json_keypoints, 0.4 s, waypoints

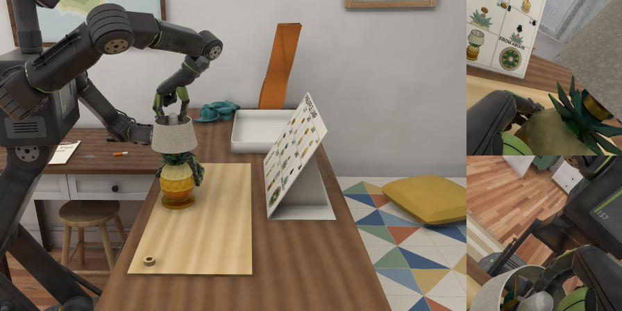R 418 -118 273, 0 0 -100, -100 1 0, 26, tips 11 25 124, 24 65 125, 6 66 125, -10 43 56, -22 41 51. L 423 -107 88, -24 -91 -34, -97 26 0, 96, tips 15 13 123, 22 -104 125, 4 -106 125, -13 -104 122, -28 -99 105. Base. Camera 458 -1341 650, 10 92 -38, 99 -11 -1
{"right": {"points": [418.8, -118.4, 393.0, 441.1, -118.1, 272.9, 395.5, -117.8, 273.1], "thumb": [10.6, 25.2, 123.8], "index": [24.1, 65.2, 125.1], "middle": [5.9, 66.5, 124.8], "ring": [-10.3, 42.7, 56.3], "little": [-21.9, 41.5, 51.2]}, "left": {"points": [452.0, 2.5, 129.1, 366.7, -91.6, 88.5, 478.8, -121.4, 88.0], "thumb": [15.2, 12.7, 122.6], "index": [21.9, -104.4, 124.7], "middle": [3.7, -105.9, 124.7], "ring": [-12.7, -104.0, 122.2], "little": [-28.0, -99.4, 104.9]}, "base": [0.0, 0.0, 0.000]}

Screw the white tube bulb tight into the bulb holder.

{"right": {"points": [417.4, -124.3, 421.1, 449.4, -121.6, 301.2, 386.6, -126.8, 300.9], "thumb": [15.1, 17.8, 123.9], "index": [24.1, 75.5, 125.2], "middle": [5.8, 75.7, 124.8], "ring": [-10.3, 41.1, 61.4], "little": [-21.4, 39.9, 55.8]}, "left": {"points": [465.0, 55.1, 150.3, 379.8, -38.9, 109.6, 491.8, -68.9, 109.4], "thumb": [14.6, 25.4, 115.4], "index": [21.1, -119.6, 115.6], "middle": [3.7, -119.1, 117.7], "ring": [-12.7, -120.2, 113.2], "little": [-27.9, -115.6, 93.3]}}
